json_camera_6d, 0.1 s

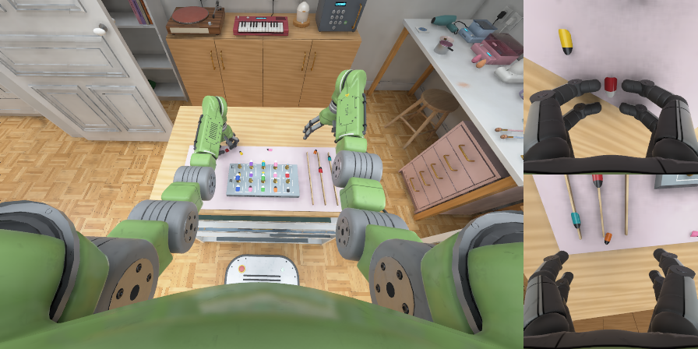R 259 -170 816, -10 47 88, -99 -10 -6, 122, tips 19 -69 147, 18 70 147, -18 70 147, -18 -70 147. L -175 -126 900, -1 46 89, -85 47 -26, 25, tips 19 21 131, 18 -21 130, -18 -21 131, -18 21 131. Base. Camera 736, 0 -48 -88
{"right": {"position": [0.259, -0.170, 0.816], "rotation": [-0.064, 0.875, -0.480, -0.993, -0.104, -0.056], "gripper": 0.122, "thumb": [0.019, -0.069, 0.147], "index": [0.018, 0.070, 0.147], "middle": [-0.018, 0.070, 0.147], "ring": [-0.018, -0.070, 0.147]}, "left": {"position": [-0.175, -0.126, 0.900], "rotation": [0.532, 0.753, -0.387, -0.846, 0.466, -0.257], "gripper": 0.025, "thumb": [0.019, 0.021, 0.131], "index": [0.018, -0.021, 0.130], "middle": [-0.018, -0.021, 0.131], "ring": [-0.018, 0.021, 0.131]}, "base": [0.000, 0.000, 0.000]}

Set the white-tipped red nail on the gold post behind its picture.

{"right": {"position": [0.259, -0.170, 0.816], "rotation": [-0.064, 0.875, -0.480, -0.993, -0.104, -0.056], "gripper": 0.116, "thumb": [0.019, -0.067, 0.146], "index": [0.018, 0.066, 0.146], "middle": [-0.018, 0.067, 0.147], "ring": [-0.018, -0.067, 0.146]}, "left": {"position": [-0.175, -0.123, 0.903], "rotation": [0.532, 0.754, -0.385, -0.847, 0.467, -0.255], "gripper": 0.025, "thumb": [0.019, 0.019, 0.131], "index": [0.018, -0.020, 0.130], "middle": [-0.018, -0.019, 0.131], "ring": [-0.018, 0.019, 0.131]}, "base": [0.000, 0.000, 0.000]}
